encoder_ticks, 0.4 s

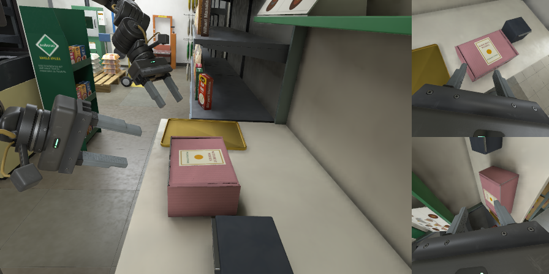R joints 21 21 -82 123 49 -51 -76, 441 13 193, 77 51 -39, -40 -9 -91, 60. L joints 52 70 -84 133 -21 -41 -93, 456 277 199, 62 -34 -71, -48 -88 0, 59. Torso joints 920. Base. Camera 603 -347 405, -6 89 -44, 99 10 6
2292,2285,1114,3453,2602,1469,1181,60,2635,2846,1097,3563,1804,1583,985,59,920,0,0,2048

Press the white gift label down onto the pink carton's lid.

done
